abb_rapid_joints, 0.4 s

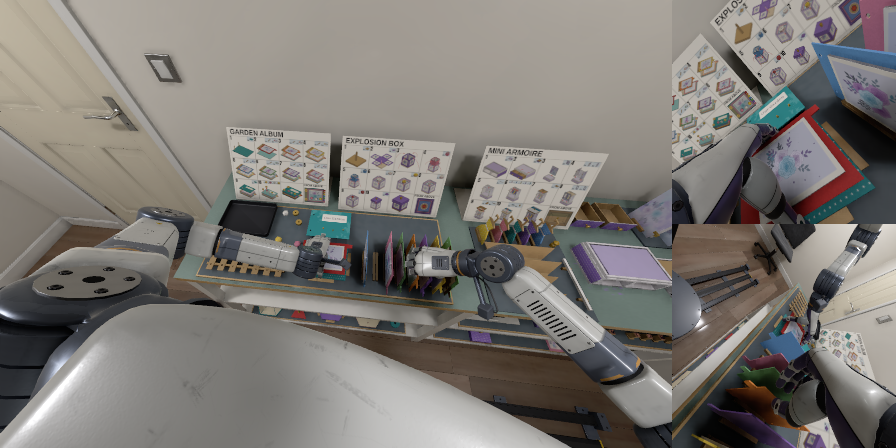R joints 31 45 -56 107 73 -54 -70, 457 -111 153, 35 7 -93, -25 97 -3, 14, tips 15 32 124, 21 61 125, 4 61 125, -12 62 122, -28 64 109. L joints 39 46 -92 106 0 -67 101, 442 197 40, 3 0 -100, -98 -22 -3, 96, tips 16 20 119, 21 -114 119, 4 -112 121, -12 -111 119, -28 -107 100. Torso joints 822. Base. Head 21 55. Camera 118 26 772, 54 20 -82, 36 -93 0
T_ROB_R: MoveAbsJ [31.5,45.3,-55.8,106.9,73.1,-54.0,-69.6], vmax, fine, tool0;
T_ROB_R: g_MoveTo 14.0;
T_ROB_R: Set_thumb [15.2,32.3,124.5];
T_ROB_R: Set_index [21.2,61.2,125.2];
T_ROB_R: Set_middle [4.1,61.4,125.1];
T_ROB_R: Set_ring [-12.3,61.9,121.6];
T_ROB_R: Set_little [-27.6,63.6,109.4];
T_ROB_L: MoveAbsJ [39.0,46.0,-91.8,105.8,-0.2,-67.2,101.4], vmax, fine, tool0;
T_ROB_L: g_MoveTo 96.0;
T_ROB_L: Set_thumb [15.6,20.0,118.6];
T_ROB_L: Set_index [21.0,-114.4,118.8];
T_ROB_L: Set_middle [4.0,-111.8,121.0];
T_ROB_L: Set_ring [-12.4,-111.0,119.1];
T_ROB_L: Set_little [-28.3,-107.4,100.3];
Set_torso [821.7];
Set_base [0.0,0.0,0.0];
Set_head [20.9,54.9];

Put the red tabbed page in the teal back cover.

T_ROB_R: g_MoveTo 14.1;
T_ROB_R: Set_thumb [15.3,32.0,124.5];
T_ROB_R: Set_index [21.4,60.9,125.6];
T_ROB_R: Set_middle [4.1,61.6,125.5];
T_ROB_R: Set_ring [-12.3,61.5,121.6];
T_ROB_R: Set_little [-27.6,63.5,109.4];
T_ROB_L: MoveAbsJ [37.6,44.8,-91.8,103.0,-1.6,-65.7,102.2], vmax, fine, tool0;
T_ROB_L: Set_thumb [14.6,19.5,118.5];
T_ROB_L: Set_index [21.0,-112.2,120.4];
T_ROB_L: Set_middle [4.0,-112.2,121.2];
T_ROB_L: Set_ring [-12.4,-109.2,119.7];
T_ROB_L: Set_little [-28.3,-107.5,100.5];
Set_head [20.8,54.9];
